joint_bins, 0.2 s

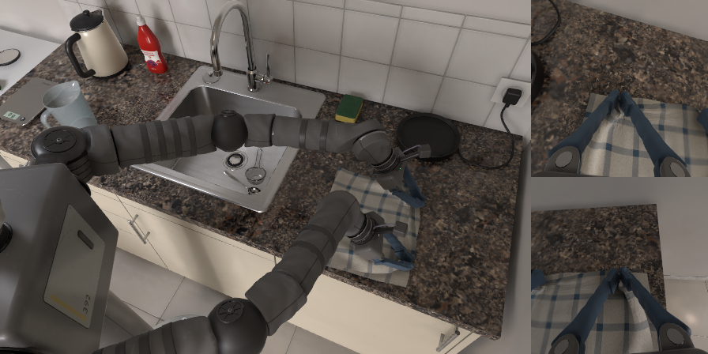R joints 89 -10 -112 46 -144 78 -113, 771 45 931, 67 -21 -72, -30 -95 0, 2. L joints 74 21 -66 42 -126 62 157, 850 211 930, 57 -24 -79, -39 -92 0, 2. Camera 481 -324 1824, -2 60 -80, 99 -8 -8

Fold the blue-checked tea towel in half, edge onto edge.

141 133 135 146 130 148 122 8 136 143 123 154 124 146 136 9
